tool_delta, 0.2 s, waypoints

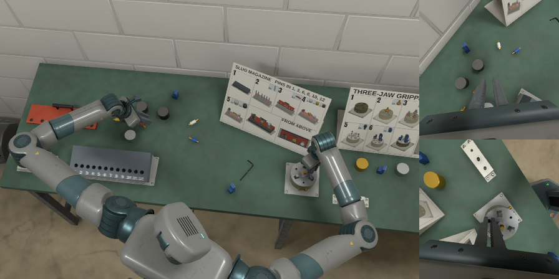R 326 1758 664, 1 100 0, -81 0 -59, 8. L -354 1725 889, 36 91 22, 53 0 -85, 19. Base. Camera 1846, -5 91 42, 100 5 0

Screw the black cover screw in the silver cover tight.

R500499500500500500492 L500500500500500500500 B500500500
